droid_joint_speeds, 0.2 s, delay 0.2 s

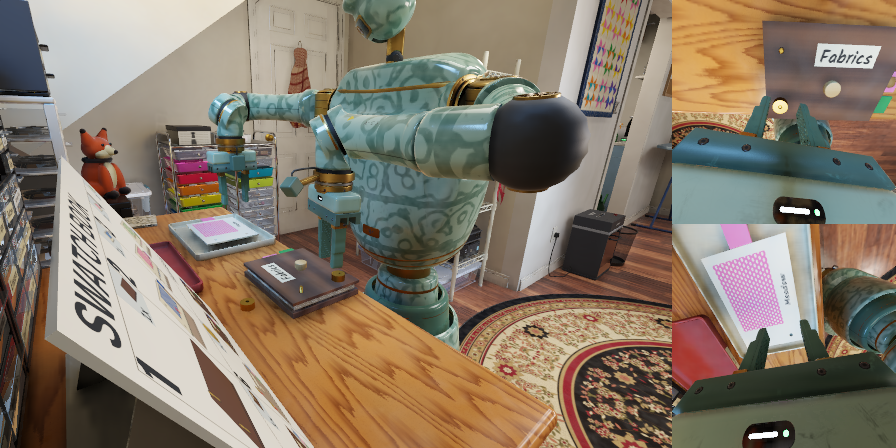R joints 106 65 -98 131 -124 103 -55, 401 -257 110, 0 1 -100, -100 0 0, 44. L joints 95 40 -91 132 114 -108 116, 382 129 81, 2 -1 -100, -18 -98 0, 38. Torso joints 224. Base. Camera 714 567 317, -59 -75 -31, -79 61 2

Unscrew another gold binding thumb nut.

[0.00, 0.00, 0.00, 0.00, 0.00, 0.00, 0.00, 0.60, -0.03, -0.01, -0.03, 0.02, -0.06, 0.00, -0.01, 0.66, 0.000, 0.000, 0.000, 0.00]
